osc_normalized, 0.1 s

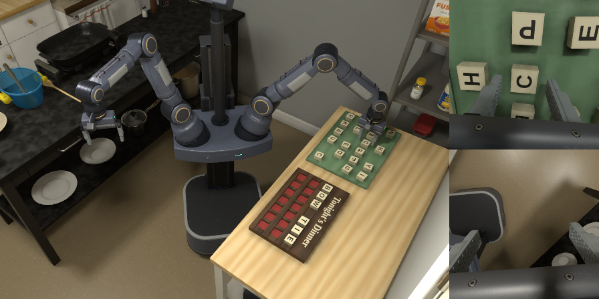R 311 -465 299, 0 0 -100, 0 -100 0, 110. L 212 649 47, 1 0 -100, -72 -70 -1, 54. Base. Camera 1422 -132 1338, -69 7 -72, 12 99 -2

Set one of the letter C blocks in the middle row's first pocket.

[0.001, 0.003, 0.001, 0.000, 0.000, 0.000, -1.00, 0.000, 0.000, -0.029, 0.000, 0.000, 0.000, 0.02, 0.000, 0.000, 0.000]
